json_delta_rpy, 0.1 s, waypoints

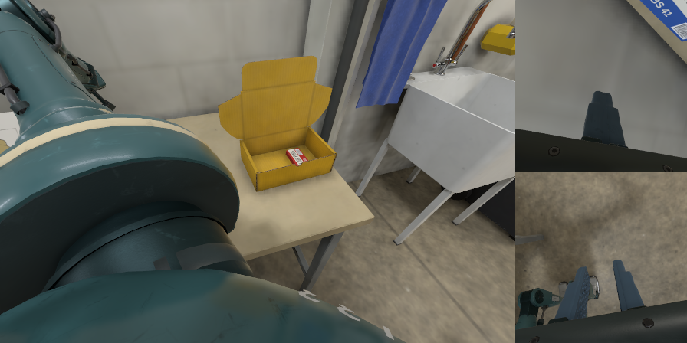R 410 -332 149, 18 1 -98, 2 -100 0, 29. L 1 969 171, -16 88 -45, -97 -22 -9, 0. Base. Head 54 44. Camera 77 67 459, 42 58 -69, 81 -59 0

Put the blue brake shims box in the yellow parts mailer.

{"right": {"position": {"x": -0.3, "y": -0.1, "z": -0.7}}, "left": {"position": {"x": -2.5, "y": 6.8, "z": 4.0}, "rotation": {"roll": -0.4, "pitch": 4.2, "yaw": -1.9}}, "base": {"forward": 0.0, "left": 0.1, "turn_left": 0.0}, "head": {"pan": -0.1, "tilt": 0.0}}
